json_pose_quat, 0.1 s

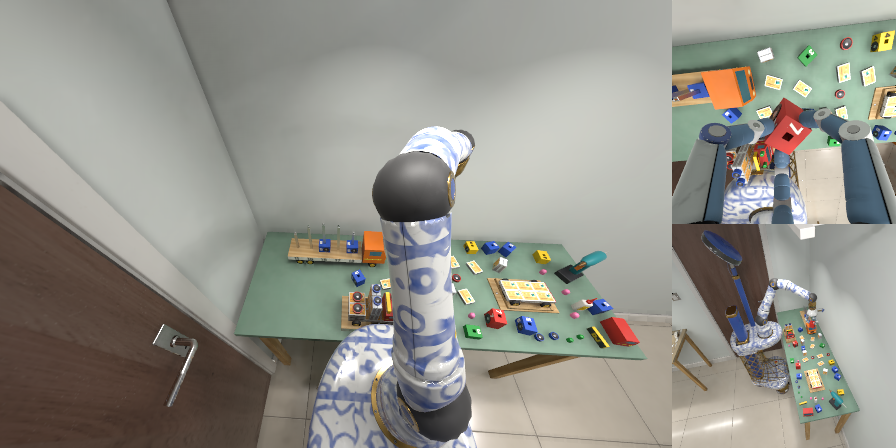R 508 -92 278, 1 -1 -100, -58 -81 0, 38, tips 0 -21 143, 28 12 145, -27 12 146. Base. Camera 18 156 798, 66 4 -75, 6 -100 0
{"arm": {"position": [0.508, -0.092, 0.278], "rotation": [0.004, 0.952, -0.307, 0.008], "gripper": 0.038, "thumb": [0.000, -0.021, 0.143], "index": [0.028, 0.012, 0.145], "middle": [-0.027, 0.012, 0.146]}, "base": [0.000, 0.000, 0.000]}

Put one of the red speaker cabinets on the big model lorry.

{"arm": {"position": [0.501, -0.053, 0.278], "rotation": [0.000, 0.991, -0.137, 0.003], "gripper": 0.023, "thumb": [0.000, -0.019, 0.142], "index": [0.011, 0.009, 0.140], "middle": [-0.010, 0.009, 0.140]}}
